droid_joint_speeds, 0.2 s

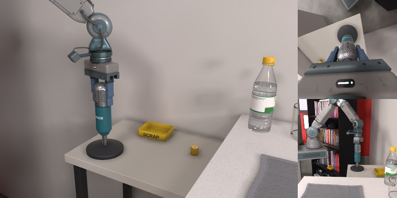R joints 17 34 -39 106 27 50 145, 397 -357 978, 0 0 -100, 56 83 0, 55. Torso joints 550. Camera -397 -623 1260, 94 14 -32, 15 -99 1

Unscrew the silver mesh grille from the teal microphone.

[0.00, 0.00, 0.00, 0.00, 0.00, 0.00, 0.02, 0.55, 0.000]
